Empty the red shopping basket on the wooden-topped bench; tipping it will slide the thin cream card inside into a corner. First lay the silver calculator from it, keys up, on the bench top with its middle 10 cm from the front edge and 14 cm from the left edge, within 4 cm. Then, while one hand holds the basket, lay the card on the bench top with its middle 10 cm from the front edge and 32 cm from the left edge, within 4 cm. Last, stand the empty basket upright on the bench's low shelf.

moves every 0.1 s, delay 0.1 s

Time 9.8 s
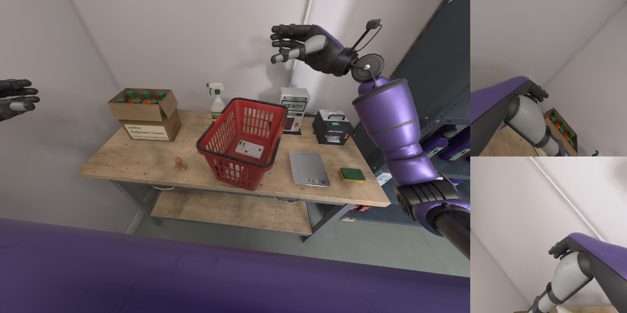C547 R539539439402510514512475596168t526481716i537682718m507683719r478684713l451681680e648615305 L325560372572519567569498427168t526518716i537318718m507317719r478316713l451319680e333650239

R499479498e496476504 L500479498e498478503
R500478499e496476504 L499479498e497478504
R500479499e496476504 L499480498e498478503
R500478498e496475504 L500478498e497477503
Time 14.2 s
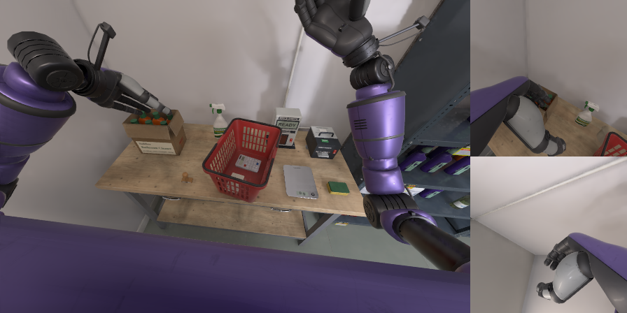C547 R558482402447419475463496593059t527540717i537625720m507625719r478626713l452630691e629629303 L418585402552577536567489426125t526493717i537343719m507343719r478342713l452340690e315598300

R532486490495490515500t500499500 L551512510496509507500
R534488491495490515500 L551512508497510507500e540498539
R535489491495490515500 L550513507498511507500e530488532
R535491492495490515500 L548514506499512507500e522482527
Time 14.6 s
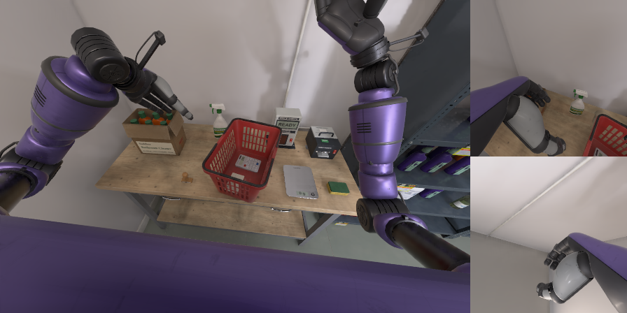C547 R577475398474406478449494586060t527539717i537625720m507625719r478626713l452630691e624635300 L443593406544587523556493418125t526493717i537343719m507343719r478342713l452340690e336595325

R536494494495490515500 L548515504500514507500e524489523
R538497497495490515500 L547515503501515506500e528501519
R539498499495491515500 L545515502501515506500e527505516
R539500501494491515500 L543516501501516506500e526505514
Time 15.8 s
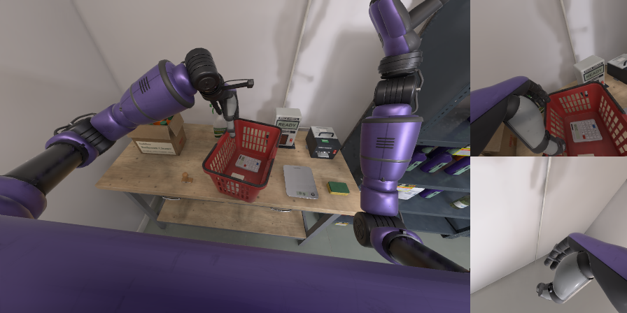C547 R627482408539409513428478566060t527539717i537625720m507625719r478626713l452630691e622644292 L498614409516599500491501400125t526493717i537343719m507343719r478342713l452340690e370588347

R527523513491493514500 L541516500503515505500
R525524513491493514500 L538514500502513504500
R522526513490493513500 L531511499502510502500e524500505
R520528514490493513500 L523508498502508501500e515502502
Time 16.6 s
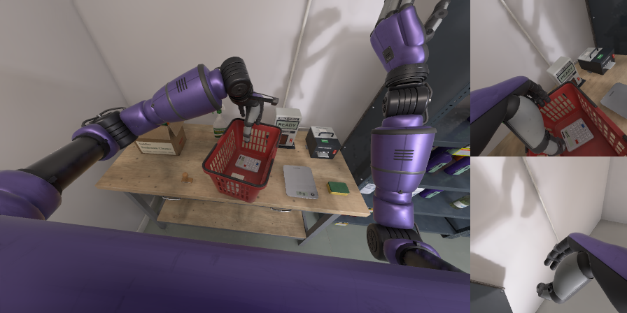C547 R648512425565444552425467558060t527539717i537625720m507625719r478626713l452630691e633647281 L519622410502600500465501407125t526493717i537343719m507343719r478342713l452340690e390585353

R509536510489494513500e500502498
R507534509490495512500e501501499
R504528506491496510500e502499500
R503520503494497507500e500498502
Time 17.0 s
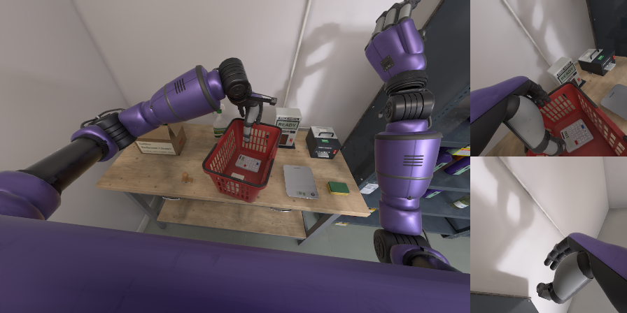C547 R651529431568465565427463557060t527539717i537625720m507625719r478626713l452630691e635648277 L518622410504600500465501406125t526493717i537343719m507343719r478342713l452340690e389586353

R502509501497498503500e498498505
Re496498508
hold
hold
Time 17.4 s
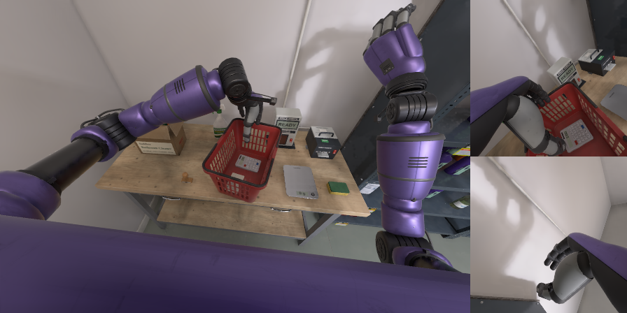C547 R652532432568469567427463557060t527539717i537625720m507625719r478626713l452630691e636648276 L518622410504600500465501406125t526493717i537343719m507343719r478342713l452340690e389586353

hold
hold
R500498497 L501498497
R500497496
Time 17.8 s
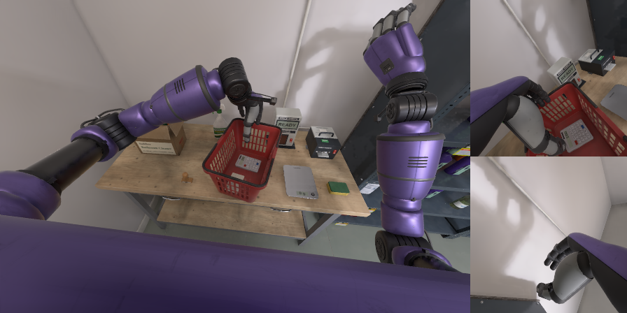C547 R652532431568469567427463557060t527539717i537625720m507625719r478626713l452630691e636648276 L519622410504600500465501406125t526493717i537343719m507343719r478342713l452340690e389586353

hold
hold
hold
L498512499
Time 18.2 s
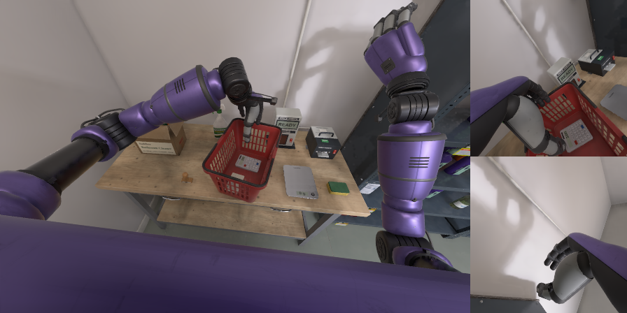C547 R652531431568469567427463557060t527539717i537625720m507625719r478626713l452630691e636648276 L519622409504600500465501406125t526493717i537343719m507343719r478342713l452340690e389586353

L496526499
L495540499
L495547500e492525489
L496552499e493526488
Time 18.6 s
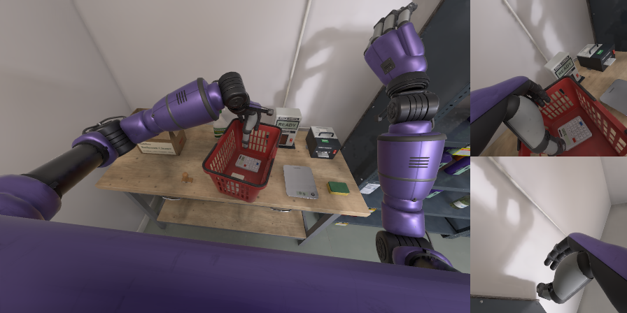C547 R652532431568469567427463557060t527539717i537625720m507625719r478626713l452630691e636648276 L517638410503600500465501406125t526493717i537343719m507343719r478342713l452340690e386594350

L497553499e495527488
L498554498e498528488
L499553499501500499500e500527487
L500552498e501525487
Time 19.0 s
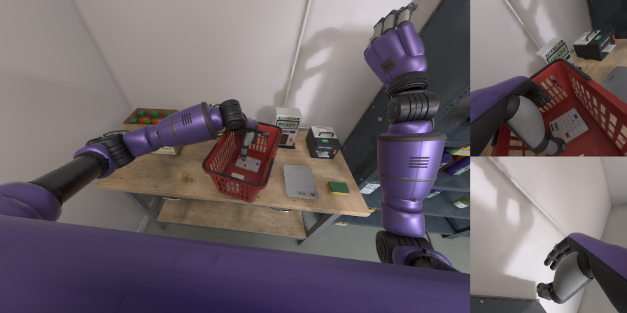C547 R652532431568469567427463557060t527539717i537625720m507625719r478626713l452630691e636648276 L516662410503600499464500407125t526493717i537343719m507343719r478342713l452340690e383605344

L500549498
L499542498
L500531499
L500516499
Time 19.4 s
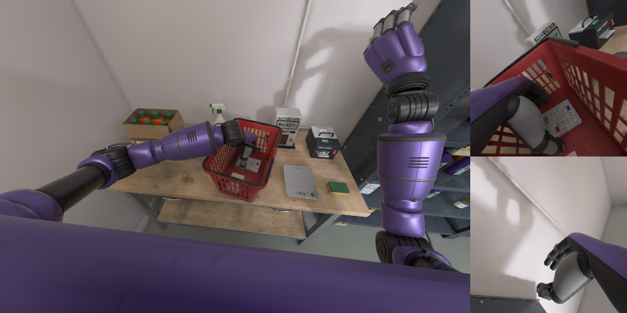C547 R652532431568469567427463557060t527539717i537625720m507625719r478626713l452630691e636648276 L516680410504600500464501407124t526493717i537343719m507343719r478342713l452340690e383614339

L500505498
R500499498
hold
hold
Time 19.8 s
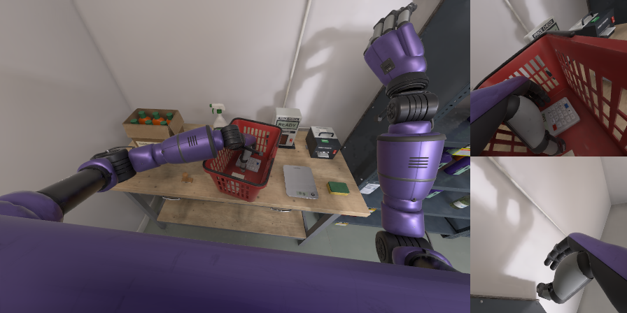C547 R652532431568469567427463557060t527539717i537625720m507625719r478626713l452630691e636648276 L516682410504600500464502407125t526493717i537343719m507343719r478342713l452340690e383615339

L500502499
L500504499
L500505498
L500505499
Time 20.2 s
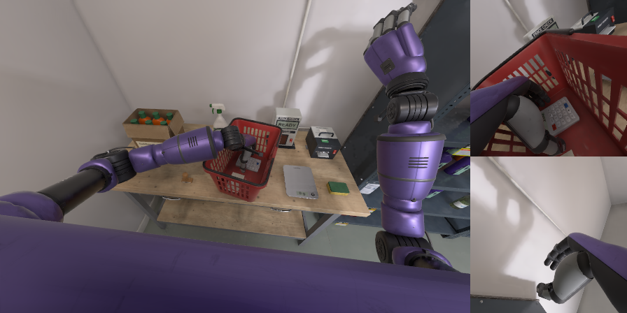C547 R652532431568469567427463557060t527539717i537625720m507625719r478626713l452630691e636648276 L516683410504600501464502407124t526493717i537343719m507343719r478342713l452340690e383616338

L500505499
L500505499
L500505499m500499500
L499504499
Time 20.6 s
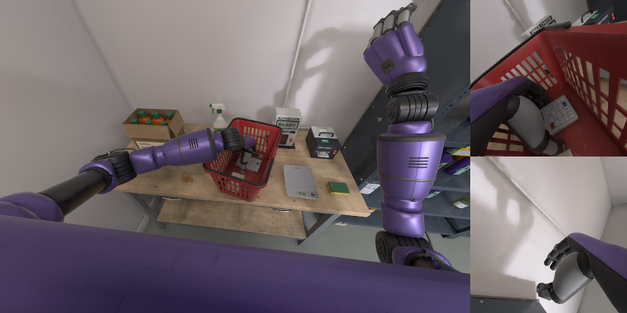C547 R652532431568469567427463557060t527539717i537625720m507625719r478626713l452630691e636648276 L516686410504600501464502407124t526493717i537343719m507343719r478342713l452340690e383617338

L500504499e506498503
L500499499e506500502
Lt500500501
hold
